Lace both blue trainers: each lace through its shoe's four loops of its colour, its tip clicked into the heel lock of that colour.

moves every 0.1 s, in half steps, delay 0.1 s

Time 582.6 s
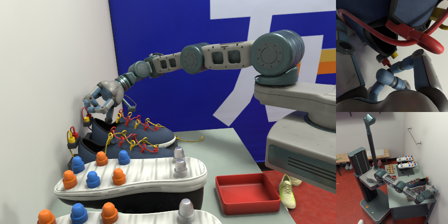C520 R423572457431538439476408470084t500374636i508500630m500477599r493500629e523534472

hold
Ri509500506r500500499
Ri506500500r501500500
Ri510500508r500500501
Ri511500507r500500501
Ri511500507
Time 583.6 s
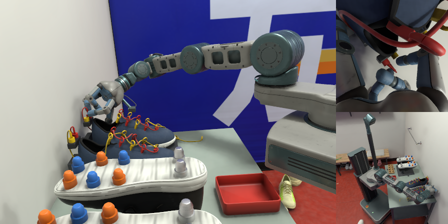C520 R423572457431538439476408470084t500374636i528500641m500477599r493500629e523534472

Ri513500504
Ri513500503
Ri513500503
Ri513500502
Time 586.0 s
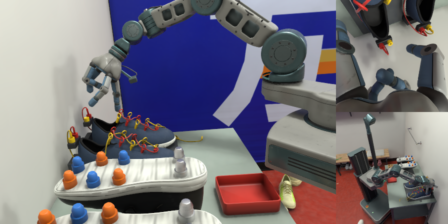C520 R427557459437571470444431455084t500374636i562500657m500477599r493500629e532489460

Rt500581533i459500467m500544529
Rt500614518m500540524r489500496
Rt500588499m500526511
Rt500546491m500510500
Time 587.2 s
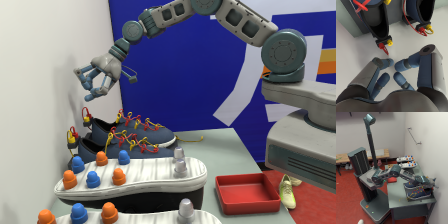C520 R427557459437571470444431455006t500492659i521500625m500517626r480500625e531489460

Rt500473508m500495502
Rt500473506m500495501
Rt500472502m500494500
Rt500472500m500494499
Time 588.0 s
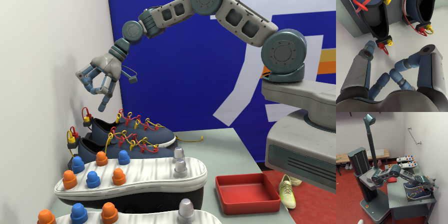C520 R427557459437571470444431455060t500424666i521500625m500504626r480500625e531489460

Rt500492496m500495500
Rt500488494m500494499
Rt500483491m500493494
Rt500479489m500493492
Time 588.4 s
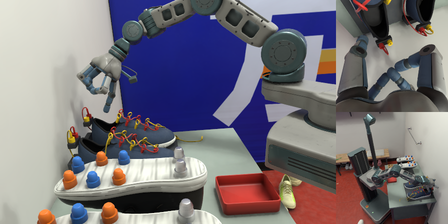C520 R427557459437571470444431455071t500407658i521500625m500497623r480500625e531489460

Rt500480487m500493492
Rt500482487m500494493
Rt500485487m500494494
Rt500489491m500494494
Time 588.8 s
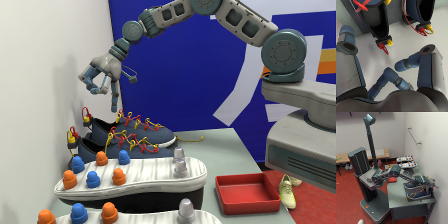C520 R427557459437571470444431455088t500382643i521500625m500489614r480500625e531489460

Rm500495494
Rm500495493
Rm500495493
Rm500495493
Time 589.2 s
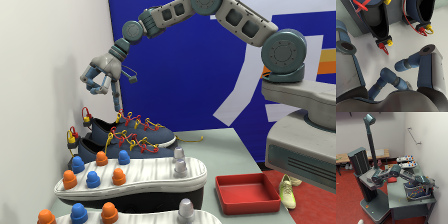C520 R427557459437571470444431455090t500374636i521500625m500482607r480500625e531489460

Rm500495493
Rt500501501
Rt500501500
hold
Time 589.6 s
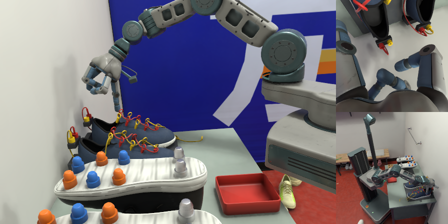C520 R427557459437571470444431455084t500374636i521500625m500477599r480500625e531489460

Rt500499499
hold
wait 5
Ri495500502r505500502
hold
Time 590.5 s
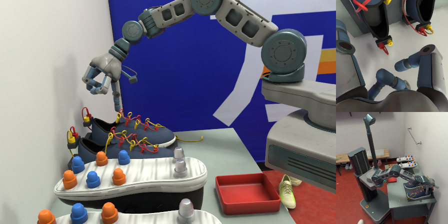C520 R427557459437571470444431455085t500373635i521500625m500477599r480500625e531489460

Ri495500502r505500502
Ri495500502r505500502
Ri495500502r505500502
Ri495500501r505500501
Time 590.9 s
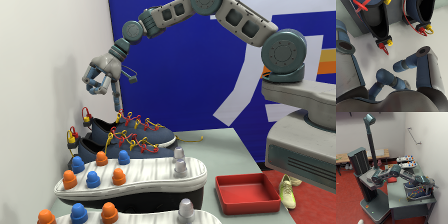C520 R427557459437571470444431455085t500373635i515500627m500477599r485500627e531489460

Ri494500500r506500500
Ri494500498r506500498
Ri493500497r507500497
Ri493500497r507500496
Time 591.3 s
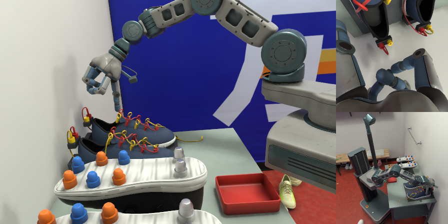C520 R427557459437571470444431455085t500373635i509500628m500477599r492500628e531489460

Ri493500496r507500496
Ri493500495r507500495
R498502500i493500494
R494508497r507500494
R491518495
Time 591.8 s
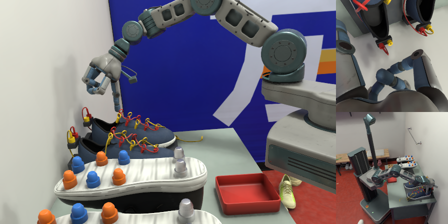C520 R427558459437571469444431455085t500373635i507500628m500477599r493500628e531489460

R487526492
R483532492
R481532491500500500500
R483532490
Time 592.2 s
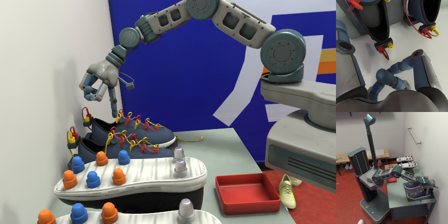C520 R424563457437571469444431455085t500373635i507500628m500477599r493500628e528492459

R487528492
R492522499
R496516501
R500512502
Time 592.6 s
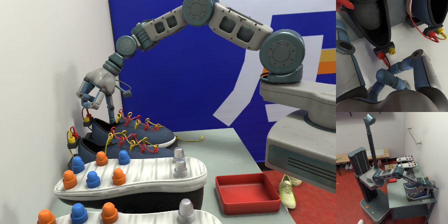C520 R422569456437571469444431455085t500373635i507500628m500477599r493500628e525496459

R502510502
R502508502
R501508504r507500494
R501508504
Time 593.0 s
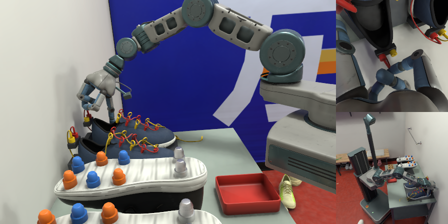C520 R422570456437571469444431455085t500373635i507500628m500477599r493500628e524497459

R501506506
R501506506
R501506506
hold
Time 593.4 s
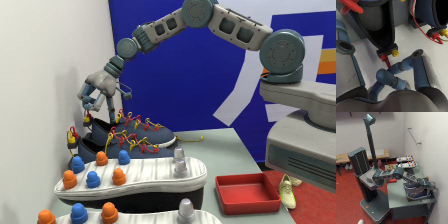C520 R422571457437571469444431455085t500373635i507500628m500477599r494500628e524497460

R501506504i493500495
R500510502
R500512500
R500516498
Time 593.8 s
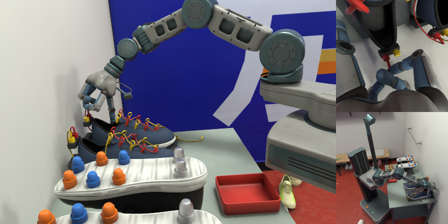C520 R422571458437571470444431455085t500373635i507500628m500477599r494500628e524498460

R500518498
R500518498
R500518498
R498520498i493500495r507500495
